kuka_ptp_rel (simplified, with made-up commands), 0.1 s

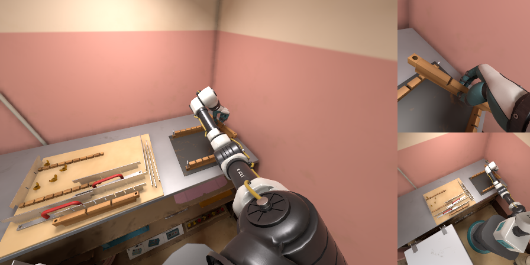R joints 44 39 61 -9 -100 73, 461 -649 143, 0 0 -100, -19 -98 0, 13, tips 15 32 124, 24 60 125, 6 60 125, -10 43 56, -22 42 51. Torso joints 358. Base. Head -45 38. Camera 67 -68 630, 53 -56 -64, -71 -70 2

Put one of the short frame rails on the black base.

PTP_REL {A1 -0.34, A2 1.17, A3 -1.50, A4 0.48, A5 0.39, A6 2.21}
GRIP(0.0)
